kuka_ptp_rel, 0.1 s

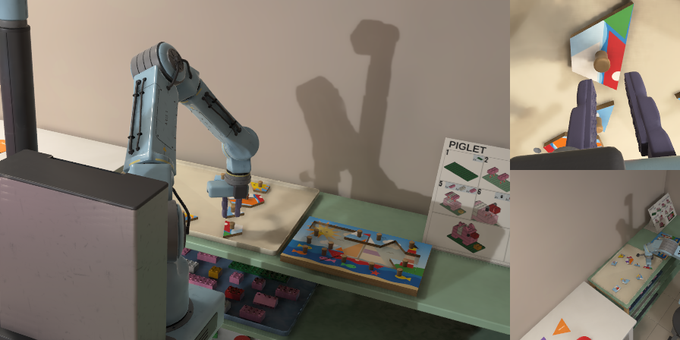R joints -32 53 -42 105 38 51 92, 567 35 56, -1 1 -100, -59 81 1, 23. Torso joints 499. Base. Camera -910 -550 859, 86 31 -39, 37 -93 7

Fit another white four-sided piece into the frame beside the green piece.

PTP_REL {A1 0.14, A2 0.17, A3 0.21, A4 0.17, A5 0.40, A6 -0.38, A7 -0.21}
